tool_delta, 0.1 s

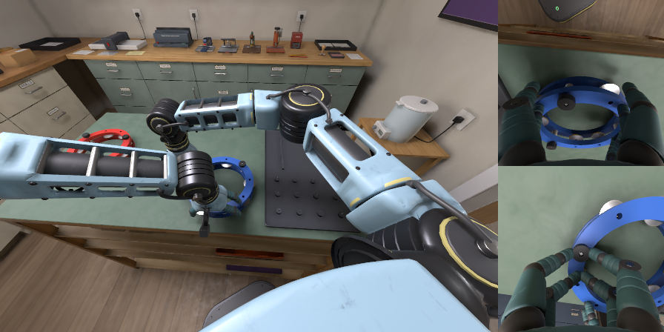R -190 440 340, 0 100 0, 99 -1 15, 17, tips 19 -16 130, 19 17 131, -19 5 127, -19 -5 127. L -96 448 228, -1 98 22, -100 0 -1, 112, tips 19 66 131, 19 -66 131, -19 -66 131, -19 66 131. Base. Head -26 49. Camera 495, 0 76 65, 100 0 0

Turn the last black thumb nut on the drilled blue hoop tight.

R501494501501500537485t500521490i500470484m500481488r500519488 L502501510500502500500m500513504r500486504 B500500500
